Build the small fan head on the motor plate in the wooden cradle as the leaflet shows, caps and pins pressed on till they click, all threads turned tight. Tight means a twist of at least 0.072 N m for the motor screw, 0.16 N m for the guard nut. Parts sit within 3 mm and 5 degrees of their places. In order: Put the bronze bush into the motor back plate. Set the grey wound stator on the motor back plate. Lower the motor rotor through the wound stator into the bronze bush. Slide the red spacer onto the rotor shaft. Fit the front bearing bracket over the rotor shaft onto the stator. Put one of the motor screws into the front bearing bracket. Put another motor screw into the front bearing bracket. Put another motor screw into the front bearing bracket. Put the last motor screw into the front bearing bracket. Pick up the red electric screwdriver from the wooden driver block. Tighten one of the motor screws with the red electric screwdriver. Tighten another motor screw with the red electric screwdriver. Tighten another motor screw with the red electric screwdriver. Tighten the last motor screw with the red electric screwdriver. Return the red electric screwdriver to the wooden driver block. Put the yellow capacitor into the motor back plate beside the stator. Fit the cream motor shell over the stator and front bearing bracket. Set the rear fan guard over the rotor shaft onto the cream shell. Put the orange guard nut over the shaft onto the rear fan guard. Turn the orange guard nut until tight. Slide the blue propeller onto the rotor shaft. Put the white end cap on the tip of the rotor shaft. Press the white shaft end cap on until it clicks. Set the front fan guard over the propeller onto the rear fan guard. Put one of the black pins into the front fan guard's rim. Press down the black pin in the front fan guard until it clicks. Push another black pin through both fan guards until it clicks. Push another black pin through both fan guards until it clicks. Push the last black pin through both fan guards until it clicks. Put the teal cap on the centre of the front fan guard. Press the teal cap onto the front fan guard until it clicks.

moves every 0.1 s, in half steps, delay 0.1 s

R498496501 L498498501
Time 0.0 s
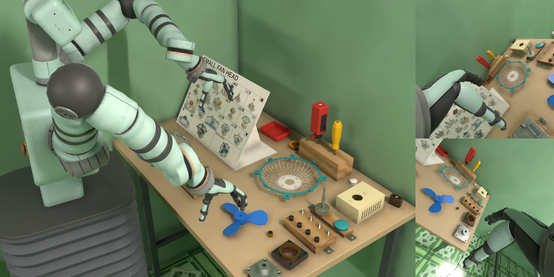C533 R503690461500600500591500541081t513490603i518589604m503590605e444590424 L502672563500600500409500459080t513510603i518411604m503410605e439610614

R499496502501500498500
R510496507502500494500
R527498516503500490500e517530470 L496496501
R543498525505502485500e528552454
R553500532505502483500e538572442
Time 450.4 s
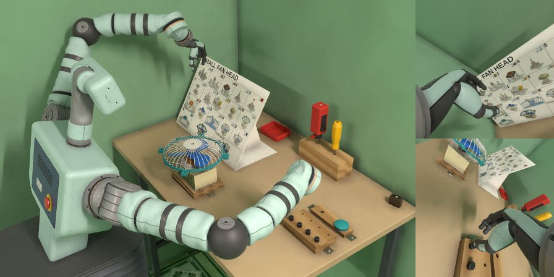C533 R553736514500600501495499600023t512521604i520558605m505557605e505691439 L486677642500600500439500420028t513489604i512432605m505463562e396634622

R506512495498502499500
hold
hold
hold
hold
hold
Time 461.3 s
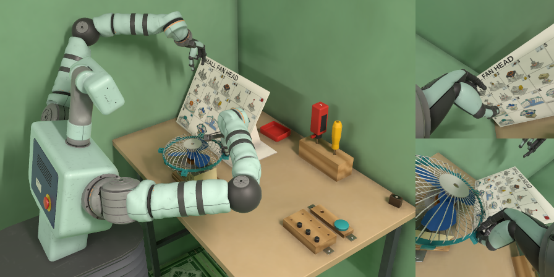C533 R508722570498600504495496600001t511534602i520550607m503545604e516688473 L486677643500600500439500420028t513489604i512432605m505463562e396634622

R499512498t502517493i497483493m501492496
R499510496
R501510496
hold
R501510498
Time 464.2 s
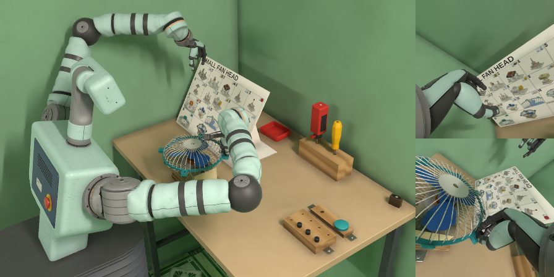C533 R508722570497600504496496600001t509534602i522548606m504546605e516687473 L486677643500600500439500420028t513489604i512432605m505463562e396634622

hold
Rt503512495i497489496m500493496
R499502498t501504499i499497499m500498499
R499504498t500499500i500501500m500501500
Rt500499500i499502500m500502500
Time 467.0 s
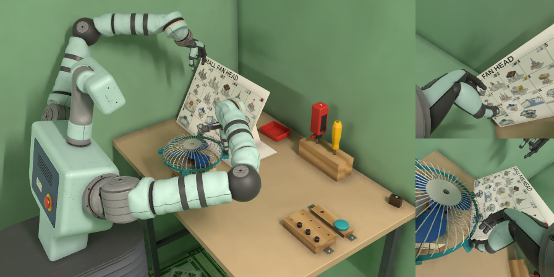C533 R508718575500600500495500600026t512520605i520558605m506559606e516685479 L486677643500600500439500420028t513489604i512432605m505463562e396634622

hold
Rt501500499
hold
hold
Rt500501500
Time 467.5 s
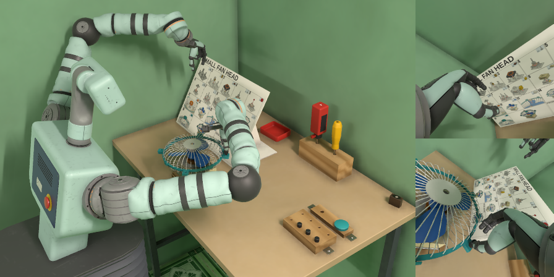C533 R508719575500600500495500600027t513519604i520558605m506559606e516685479 L486677643500600500439500420028t513489604i512432605m505463562e396634622

hold
R498502499
R498508499
R498512499t500501501
R498514499
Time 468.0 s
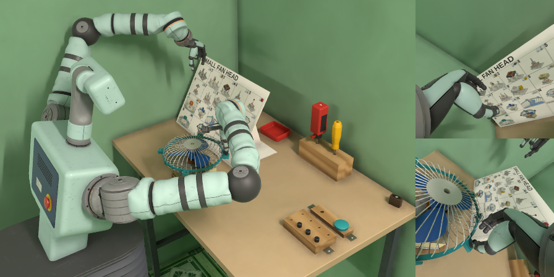C533 R508719575500600500495500600028t512518604i520558605m506559606e516685479 L486677643500600500439500420028t513489604i512432605m505463562e396634622

hold
Rt501504500
hold
R499510502t501505500
Rt501506499
hold
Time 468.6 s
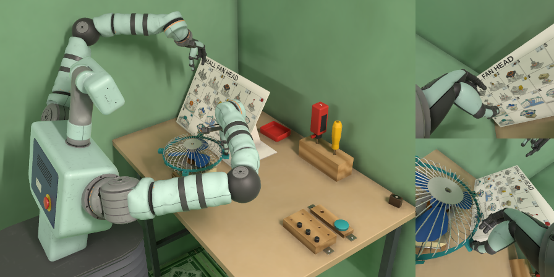C533 R508720575500600500496500600029t512517605i520558605m506559606e516685479 L486677643500600500439500420028t513489604i512432605m505463562e396634622

R498510501t502507499
R498510501
hold
R499510502t502507500
Rt502508499
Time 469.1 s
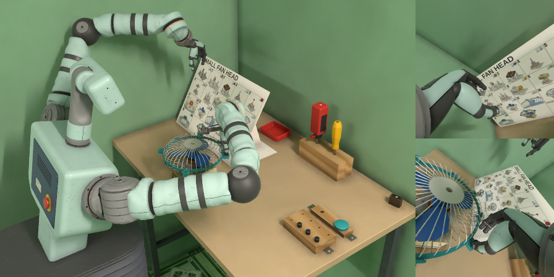C533 R508720574501600500495500600028t512518604i520558605m506559606e516685479 L486677643500600500439500420028t513489604i512432605m505463562e396634622

hold
R498510501t503508499
hold
hold
hold
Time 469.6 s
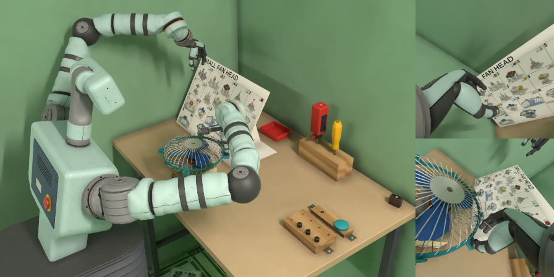C533 R508720574501600500496500600027t512519604i520559605m506559606e516685479 L486677642500600500439500420028t513489604i512432605m505463562e396634622

R499512504
hold
Rt503508499
hold
R495512503
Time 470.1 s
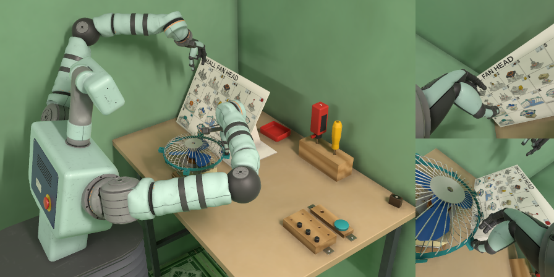C533 R508720575501600500496500600027t512520604i520559605m506559606e516686479 L486677642500600500439500420028t513489604i512432605m505463562e396634622

hold
R495512503
R496512501
hold
hold
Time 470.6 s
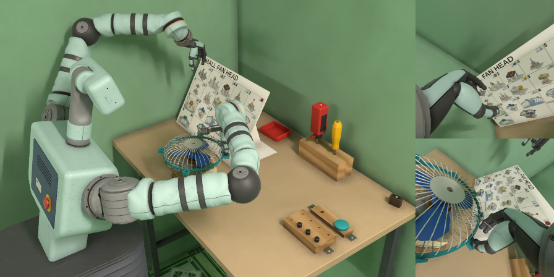C533 R508720574501600500496500600026t513520604i520559605m506559606e516686479 L486677642500600500439500420028t513489604i512432605m505463562e396634622

R498512501
Rt503508499
R499512502
Ri500499500
R499512504
hold
R497512503t502507500i500499500
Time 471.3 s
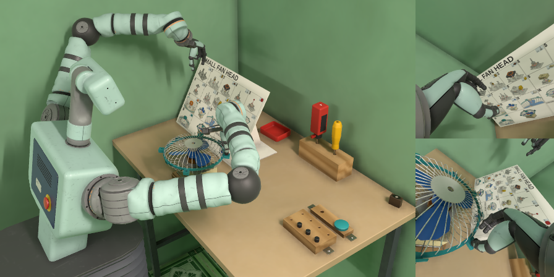C533 R508720574501600500496500600026t513520604i520559605m506559606e516686479 L486677642500600500439500420028t513489604i512432605m505463562e396634622

R495512503
hold
Ri500499500
Rt502507499
hold
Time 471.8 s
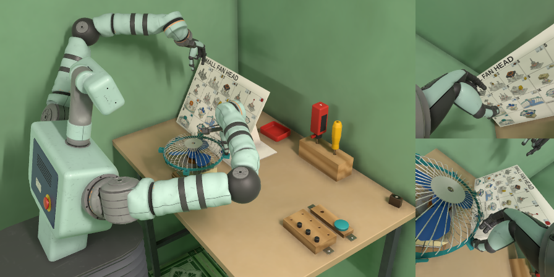C533 R508720574501600500496500600026t513521605i520559606m506559606e516686479 L486677642500600500439500420028t513489604i512432605m505463562e396634622

hold
Rt502506499i501498500
R498498501500500500500
hold
R499504504502506501500i500500499
